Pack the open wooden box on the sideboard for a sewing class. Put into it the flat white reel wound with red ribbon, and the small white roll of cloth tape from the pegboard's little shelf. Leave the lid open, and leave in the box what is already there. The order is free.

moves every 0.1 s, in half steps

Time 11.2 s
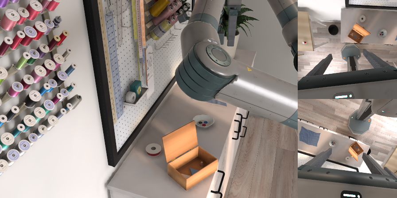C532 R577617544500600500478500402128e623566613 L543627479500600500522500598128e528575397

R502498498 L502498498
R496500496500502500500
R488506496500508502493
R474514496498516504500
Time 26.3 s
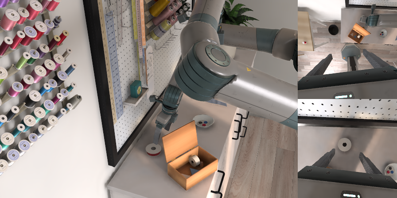C532 R504741547479596517552496586100e563626591 L543626478500600500522500598128e528575397

R442592511496488508500e488572476
R458568507496490506500
R472544504498494506500
R484524500
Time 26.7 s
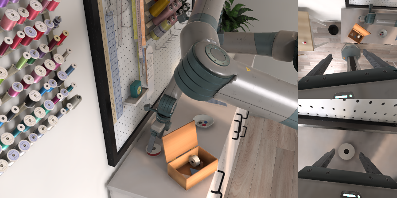C532 R497753549475596514547499588100e562636588 L543626478500600500522500598128e528575397

R492512500
hold
hold
hold
R500508498500500500497
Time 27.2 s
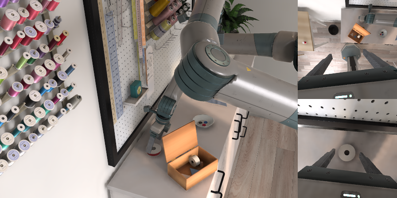C532 R496754549474596514547500588100e562638587 L543626478500600500522500598128e528575397

R500518498
R500526498
R500528498
R502526498
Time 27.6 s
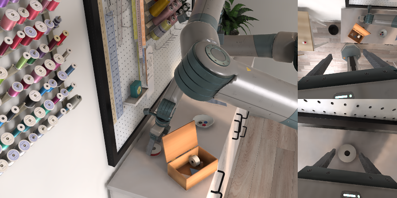C532 R495758549475596514547500588097e561641586 L543626478500600500522500598128e528575397

R502520498500498502497
R502512498
R502508498500500500497
hold
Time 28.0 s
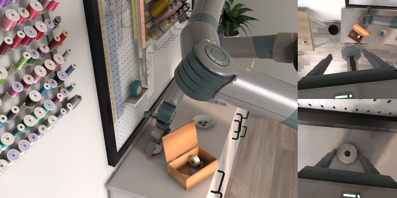C532 R495762549474596514546500589091e561644585 L543626478500600500522500598128e528575397

R502500498500500500497
hold
R502498500500500500497
hold
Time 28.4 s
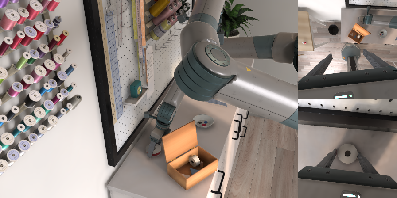C532 R495762548474596514546500589085e561644585 L543626478500600500522500598128e528575397

R502496500500500500497
hold
R502496500500500500497
hold
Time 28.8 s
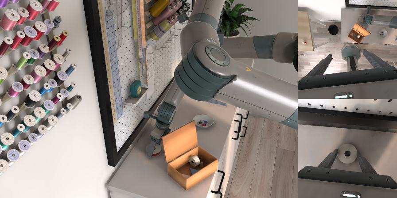C532 R495762549474596513546500589079e561644585 L543626478500600500522500598128e528575397

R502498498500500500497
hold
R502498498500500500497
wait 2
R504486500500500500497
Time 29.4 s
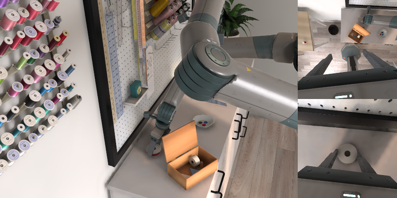C532 R495762549474596513546500589076e561644585 L543626478500600500522500598128e528575397

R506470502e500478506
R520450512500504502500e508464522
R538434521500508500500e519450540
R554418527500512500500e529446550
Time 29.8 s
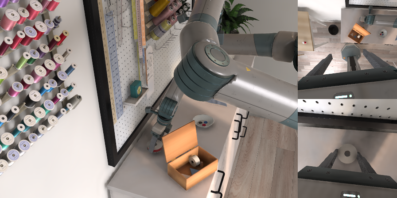C532 R498755550474596514548500588077e563638589 L543627478500600500522500598128e528575397

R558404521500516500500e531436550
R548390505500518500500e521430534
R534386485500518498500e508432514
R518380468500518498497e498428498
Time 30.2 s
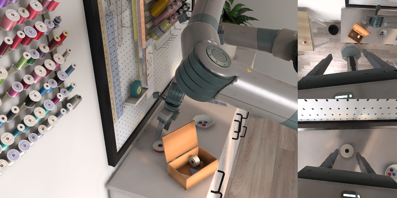C532 R507736552475595516557501582073e568626597 L543626479500600500522500598128e528575397

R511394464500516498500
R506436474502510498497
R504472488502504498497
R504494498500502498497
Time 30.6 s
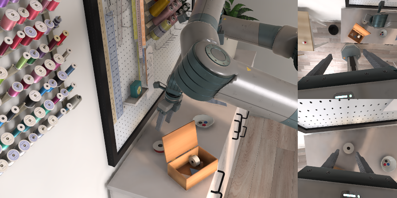C532 R508723547477596518562500578067e567618596 L543627478500600500522500598128e528575397

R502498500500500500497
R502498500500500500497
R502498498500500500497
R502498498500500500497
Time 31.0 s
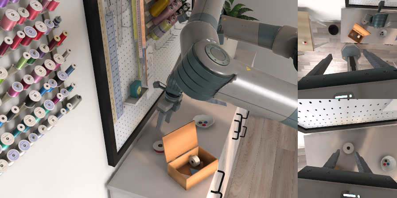C532 R508723548477596518562500578061e567617596 L543626479500600500522500598128e528575397

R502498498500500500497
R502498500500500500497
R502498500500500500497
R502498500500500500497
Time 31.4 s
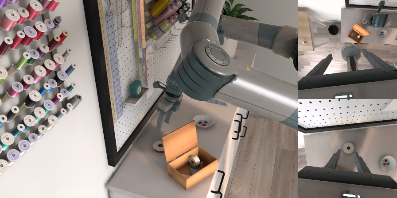C532 R508723548477596518562500578055e567618596 L543626478500600500522500598128e528575396

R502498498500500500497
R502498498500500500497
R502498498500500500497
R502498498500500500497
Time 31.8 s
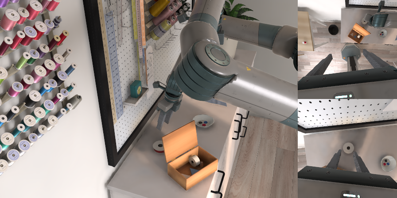C532 R508723548477596518562500578049e567618596 L543626478500600500522500598128e528575397

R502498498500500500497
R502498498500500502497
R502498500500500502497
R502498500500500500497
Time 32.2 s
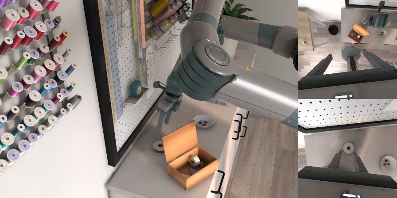C532 R508723548477596518562501578043e567618596 L543626478500600500522500598128e528575397

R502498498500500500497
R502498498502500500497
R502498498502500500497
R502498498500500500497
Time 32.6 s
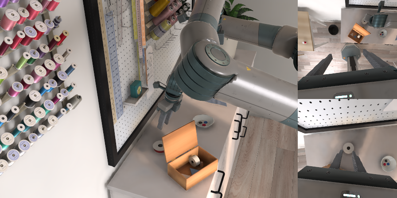C532 R508723547477596518562500578037e567618596 L543626478500600500522500598128e528575397

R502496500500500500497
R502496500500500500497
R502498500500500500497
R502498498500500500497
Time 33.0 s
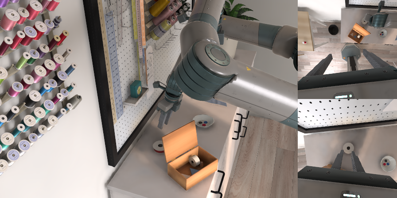C532 R508723548477596518562500578031e567618596 L543626478500600500522500598128e528575397

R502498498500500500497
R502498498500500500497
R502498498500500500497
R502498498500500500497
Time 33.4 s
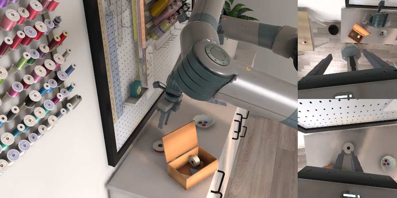C532 R508723548477596518562500578025e567618596 L543626478500600500522500598128e528575397

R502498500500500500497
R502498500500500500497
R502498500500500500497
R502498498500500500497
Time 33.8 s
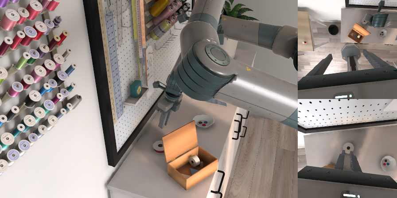C532 R508723548477596518562500578019e567618596 L543626478500600500522500598128e528575397

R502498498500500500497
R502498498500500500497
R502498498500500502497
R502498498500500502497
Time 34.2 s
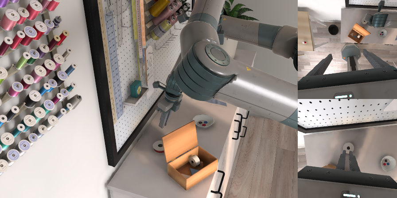C532 R508723547477596518562500578013e567618596 L543626478500600500522500598128e528575397

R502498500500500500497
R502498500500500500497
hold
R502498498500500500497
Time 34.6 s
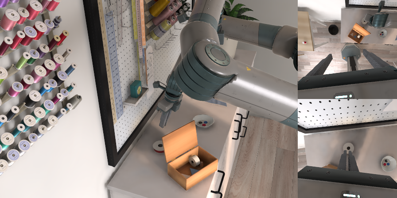C532 R508723548477596518562500578008e567618596 L543626478500600500522500598128e528575397

hold
R504504500500502500540
R506516504500506500540
R508536512498510498540
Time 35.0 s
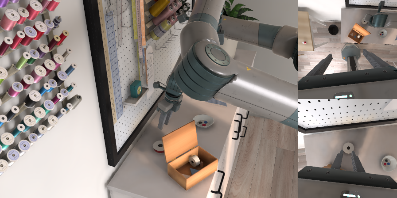C532 R508724548477596518563500577040e567619596 L543626478500600500522500598128e528575397

R512564522498518496540
R512588528496526496539e498558498
R510608530494532496500e496572492
R498612524494534496500e488580478
